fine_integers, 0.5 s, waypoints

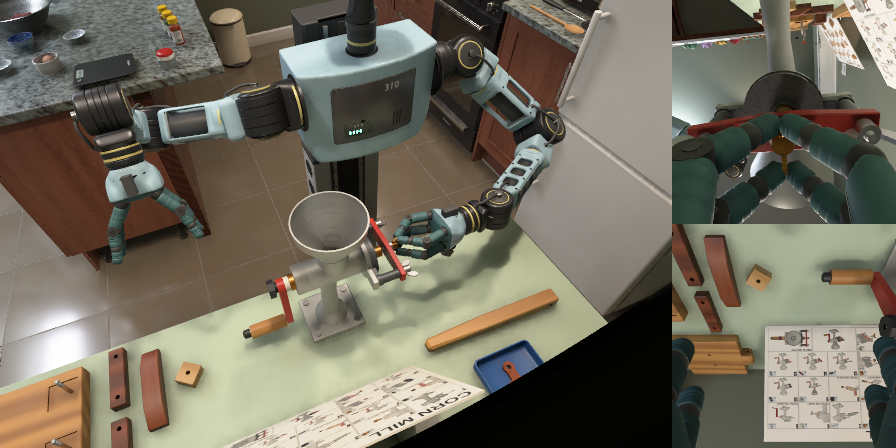R 300 -490 292, 50 0 -87, 0 100 0, 112, tips 19 -66 131, 19 66 131, -19 66 131, -19 -66 131. L 390 -68 169, 0 -100 0, 99 0 11, 0, tips 19 4 130, 19 -9 130, -19 -5 130, -19 8 131. Base. Camera 835 -348 832, -62 21 -76, 37 93 -5
30005,-48954,29192,-40,26190,-25,11170,1858,-6591,13113,1857,6584,13115,-1857,6581,13117,-1857,-6578,13118,38958,-6764,16935,12584,11297,-11302,0,1888,390,12983,1857,-932,13043,-1857,-541,12985,-1857,784,13093,0,0,0

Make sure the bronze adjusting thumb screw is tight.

30036,-48965,29183,-22,26216,41,11170,1858,-6583,13116,1857,6567,13123,-1857,6567,13122,-1857,-6567,13122,38890,-6697,16919,12559,11308,-11351,1047,1896,1304,13016,1857,-1753,13077,-1857,-1403,13042,-1857,1554,13123,-3,6,-1
